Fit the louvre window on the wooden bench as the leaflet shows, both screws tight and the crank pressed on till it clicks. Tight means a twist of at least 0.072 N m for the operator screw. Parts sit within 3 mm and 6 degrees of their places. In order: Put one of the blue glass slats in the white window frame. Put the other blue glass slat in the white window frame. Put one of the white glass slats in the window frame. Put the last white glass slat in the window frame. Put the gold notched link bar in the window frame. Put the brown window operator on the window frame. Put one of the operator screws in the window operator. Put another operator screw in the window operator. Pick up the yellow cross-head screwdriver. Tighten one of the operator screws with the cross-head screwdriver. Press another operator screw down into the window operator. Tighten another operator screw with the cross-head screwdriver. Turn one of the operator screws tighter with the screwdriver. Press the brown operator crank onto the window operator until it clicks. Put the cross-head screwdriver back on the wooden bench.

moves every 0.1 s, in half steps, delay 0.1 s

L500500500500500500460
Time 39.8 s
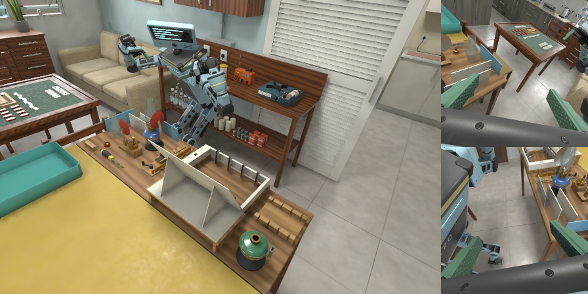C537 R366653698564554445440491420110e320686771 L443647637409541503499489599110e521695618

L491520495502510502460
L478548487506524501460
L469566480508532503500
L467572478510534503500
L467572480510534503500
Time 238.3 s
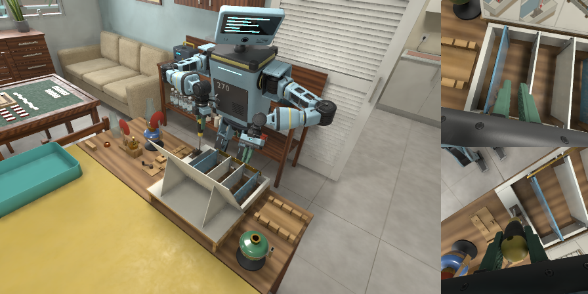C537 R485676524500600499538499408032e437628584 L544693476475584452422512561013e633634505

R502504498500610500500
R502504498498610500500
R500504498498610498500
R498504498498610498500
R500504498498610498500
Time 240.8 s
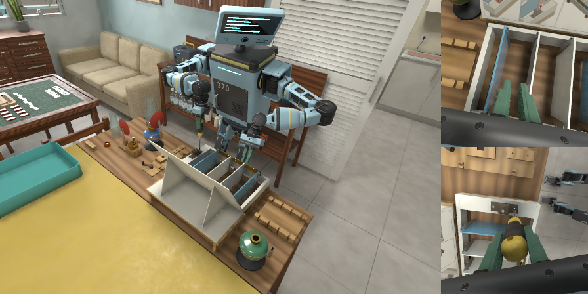C537 R484675524499600500526500596033e438632584 L544693476475584452422512561013e633634505

R502500498500396500500
R500500498500392500500
R500500498500390502500
R500500500500392502500
R502500500500394500500
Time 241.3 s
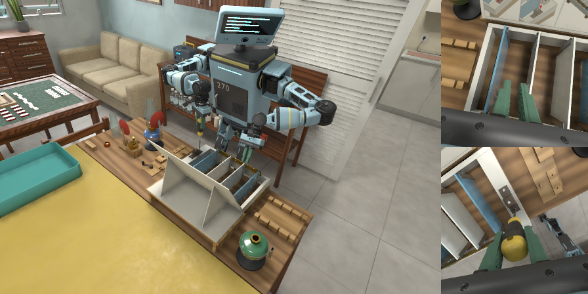C537 R484675523499600499434500576033e438630584 L544693476475584452422512561013e633633505

R502500500500392500500
R502500500500392500500
R502500500502392500500
R502500502502390500500
R502500502500390500500
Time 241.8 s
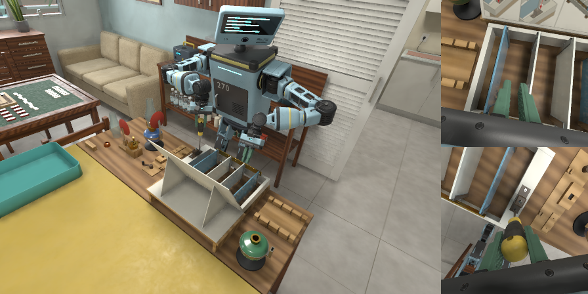C537 R485675523500600499401499484033e438629584 L544693476475584452422512561013e633633505

R500500502500392500500
R500500502500392500500
R500500502500392500500
R500500502500392502500
R500500502500392502500
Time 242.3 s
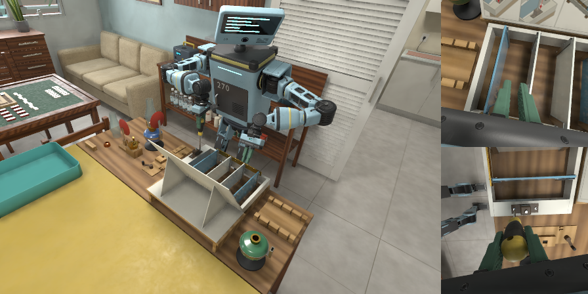C537 R485675524500600499463499407033e437628584 L544693476475584452422512561013e633633505

R500498502502390500500
R500498502502390500500
R500500500500392500500
R498500500500392500500
R498500500500392500500
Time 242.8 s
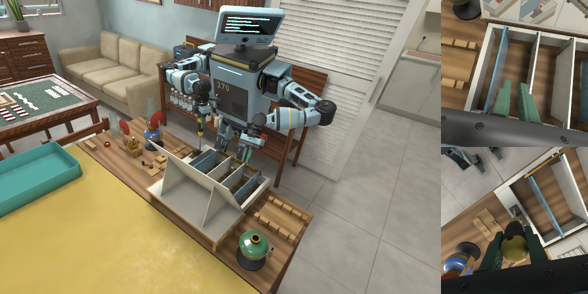C537 R485675524500600499560499420033e437628584 L544693476475584452422512561013e633633505

R498500500500392502500
R498500500502398502500
R500506500502438500500
R500512500500476500500
R498512500
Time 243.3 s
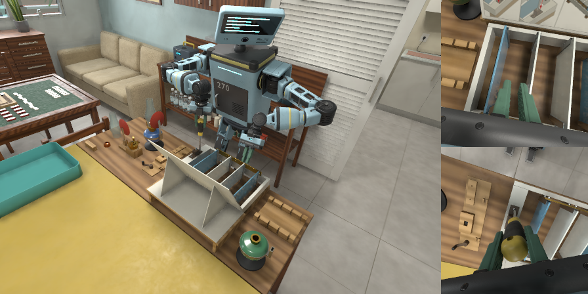C537 R484676524500600500599500487033e437627584 L544693476475584452422512561013e633633505

R500506502500508500500
R500506502500546500500
R502506500500586500500
R502506500500606500500
R502504500500612500500
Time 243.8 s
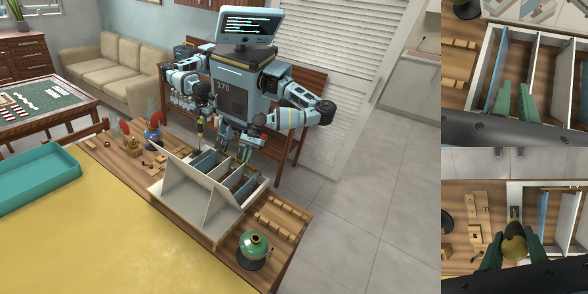C537 R485676524500600499585500447032e437628584 L544693476475584452422512561013e633633505

R502504500500610498500
R502504500500610498500
R502504498500610498500
R502504498500610500500
R502504498498610500500e500514500
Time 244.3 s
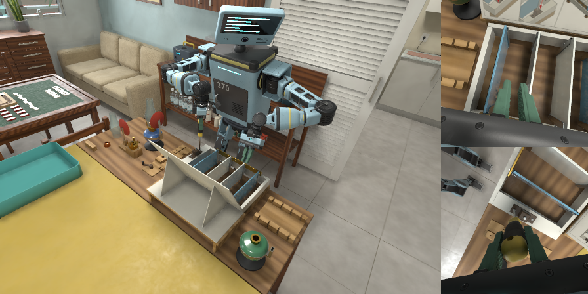C537 R485677524500600499499499400032e437629584 L544693476475584452422512561013e633633505

R500504498498612498500
R500504498498610498500
R500504498498612498500
R499504496498610498500
R499504496498610498500
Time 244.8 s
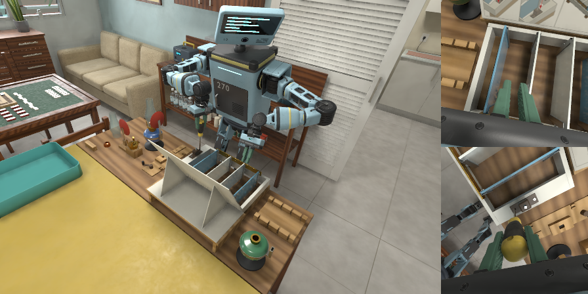C537 R485677523499600499409499458032e438631584 L544693476475584452422512561013e633634505

R498504498498612500500
R498504498498612500500
R498504498498612500500
R498504498498612500500
R498504498498612500500
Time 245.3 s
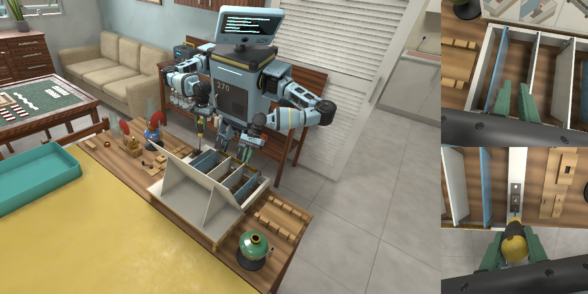C537 R484677523499600499417499556032e438632583 L544693476475584452422512561013e633634505

R498504500498610500500
R498504500498610500500
R498504500498612500500
R498504500498612498500
R498504500498604500500
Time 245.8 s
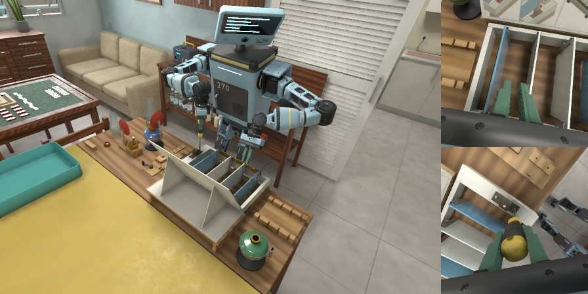C537 R484677524499600500495500600032e438634584 L544693476475584452422512561013e633634505

R498504500500564500500
R498504498500524500500
hold
hold
R500494500
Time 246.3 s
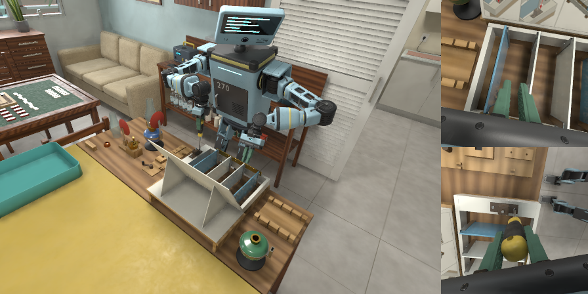C537 R484677524500600500533500594033e438635584 L544693476475584452422512561013e633634505

R500488500500494500500
R500488498500454500500
R500494498500414500500
R500498498500396500500
R500500498500390500500
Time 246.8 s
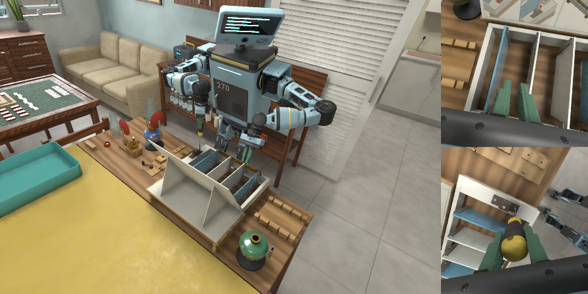C537 R484675523499600500491500600033e438633583 L544693476475584452422512561013e633634505

R502500498500392500500
R502500500500392500500
R502500500500390500500
R502500500500392500500
R502500500500392502500
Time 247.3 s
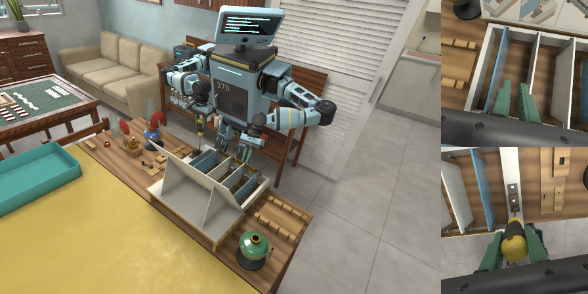C537 R484675523500600499410500543033e438631584 L544693476475584452422512561013e633634505

R502500500500392502500
R502500500500390500500
R502500502500392500500
R500500502500392500500
R500498502502392500500
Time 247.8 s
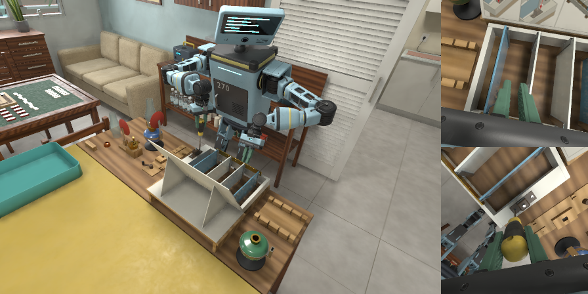C537 R485675523499600498416499446033e438630584 L544693476475584452422512561013e633634505

R500500502502392500500
R502500502500392500500
R500500502500390500500
R498500502500390500500
R498500502500392502500
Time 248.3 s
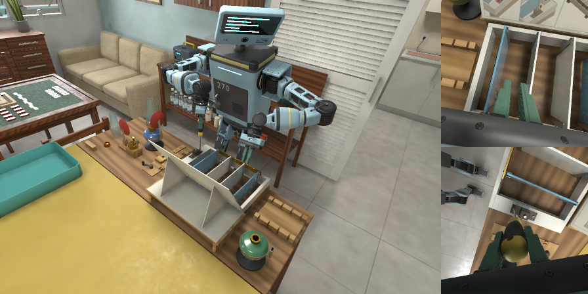C537 R485675524501600499503499400033e437629584 L544693476475584452422512561013e633634505

R498500502500392502500
R500498502502390500500
R498498500502390500500
R498500500500392500500
R498502500500398500500
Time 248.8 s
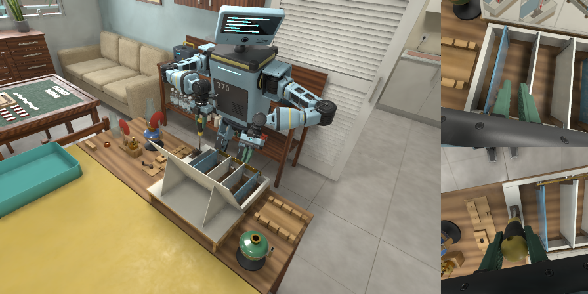C537 R484675524500600500587499451033e437628584 L544693476475584452422512561013e633634505

R500506500500438502500
R500510500500478502500
R500510500500496500500
R500508500500508500500
R500506500500546500500
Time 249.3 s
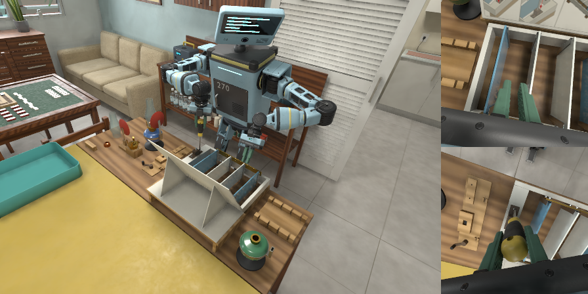C537 R484676524500600500599500485032e437628584 L544693476475584452422512561013e633634505

R502506500500586500500
R502504500500606500500
R502504500500610500500
R502504500498610498500
R502504500498610498500e500514500
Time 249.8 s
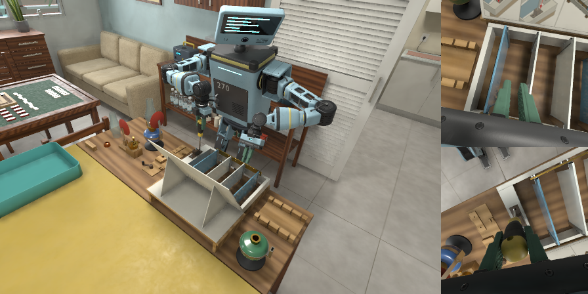C537 R485677524500600499557500418032e437629584 L544693476475584452422512561013e633634505

R502504498500612498500
R502504498500610498500
R502504498498610498500
R500504498498610498500
R499504496498610498500
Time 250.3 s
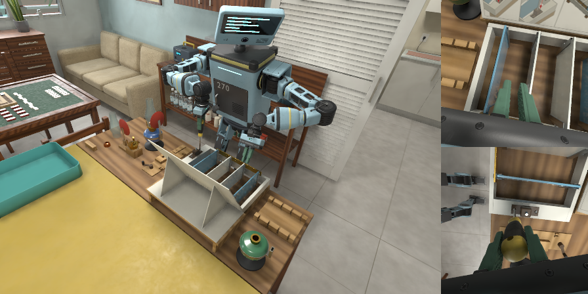C537 R485677524499600499459499409032e438631584 L544693476475584452422512561013e633634505

R499504496498610498500
R499504496498610498500
R499504496498610498500
R497504496498610500500
R498504498498612500500
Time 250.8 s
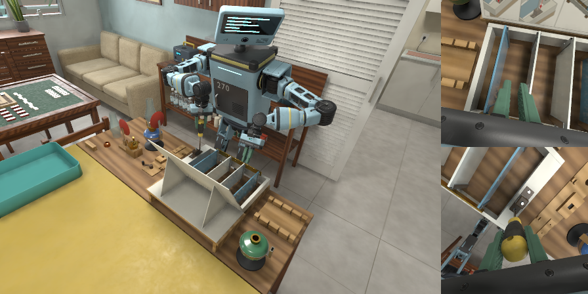C537 R485677523499600499401499487032e438632583 L544693476475584452422512561013e633634505

R498504498498610500500
R498504498498610500500
R498504498498612500500
R498504500498610500500
R498504500498610500500
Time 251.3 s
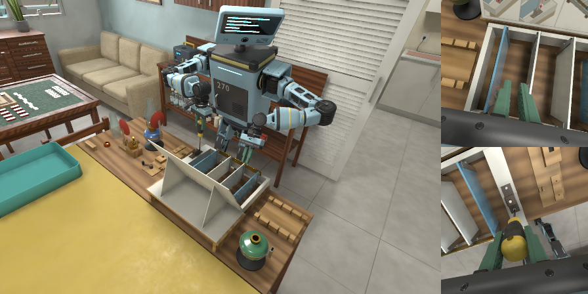C537 R484677523499600500446500584032e438634583 L544693476475584452422512561013e633634505

R498504500498612500500e494494503
R498504500498610500500
R498504500498604500500
R498504500498564500500
R498504500500524500500
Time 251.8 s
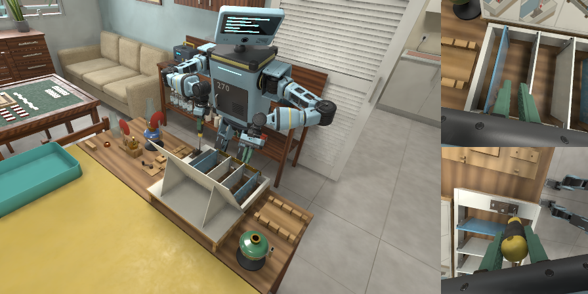C537 R484677524499600500529500596032e438633584 L544693476475584452422512561013e633634505

hold
hold
R498496498
R498488498500494500500
R500486498500456500500
R502494498500414500500
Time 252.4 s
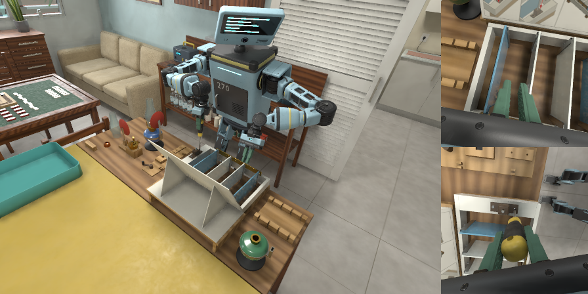C537 R484675523500600500527500596032e438632584 L544693476475584452422512561013e633634505

R502500498500394500500
R502500498500392500500
R500500500500392500500
R500500500500392500500
R502500500500392500500
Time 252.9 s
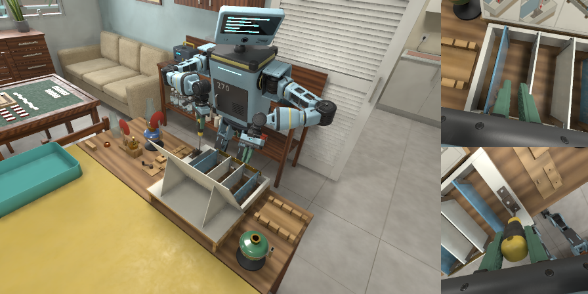C537 R484675523500600499435500576033e438631583 L544693476475584452422512561013e633634505

R502500500500390502500
R502500500500390500500
R502498500500392500500
R502500500500392500500
R502500502500392500500
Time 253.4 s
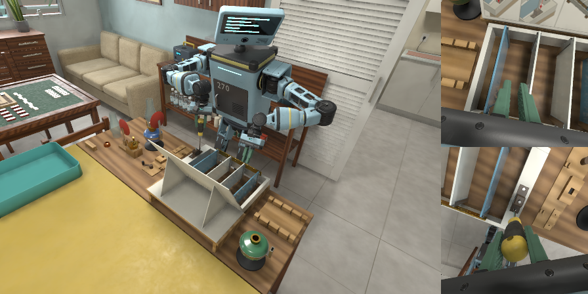C537 R485675523499600499400499494033e438630583 L544693476475584452422512561013e633634505

R502500502500392500500
R500500502500390500500
R500500502502390500500
R500500502502390502500
R500500502500392502500
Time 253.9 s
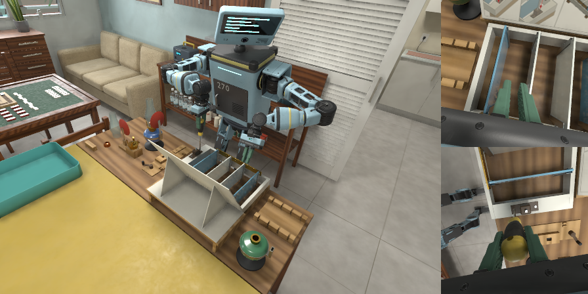C537 R485675523500600499454499411033e437629584 L544693476475584452422512561013e633634505

R500500502500390500500
R498498502500392500500
R498498502502390500500
R498500502502392500500
R498500502500392500500
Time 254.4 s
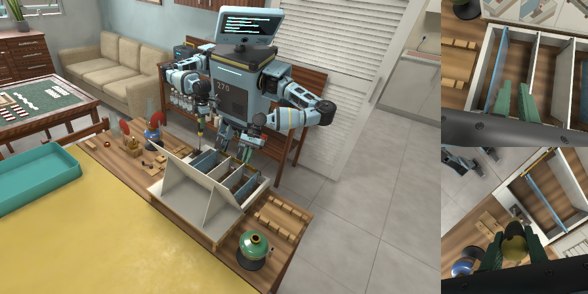C537 R485675524500600499552499415033e437628584 L544693476475584452422512561013e633634505

R498500500500392500500
R498500500500398502500
R500506500500436502500
R500512500500478500500
R500512500
